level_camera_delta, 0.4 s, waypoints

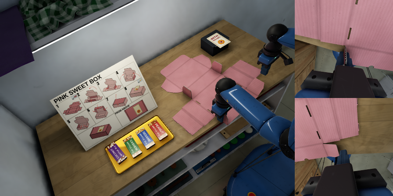R 407 850 734, 0 100 0, 78 0 63, 0. L 171 906 534, 0 100 -1, 77 1 63, 7. Base. Camera 927, -15 78 61, 98 19 0

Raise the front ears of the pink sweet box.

R494534496499499500500 L500501500500500500494 B500500500
